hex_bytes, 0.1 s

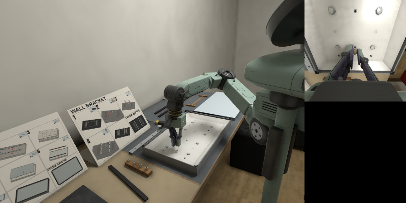R 73 486 744, 0 100 0, 80 0 -60, 10. Base. Camera 548, -3 34 94, 100 9 0

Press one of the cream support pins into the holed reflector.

8057FD821800800800FFF800800800
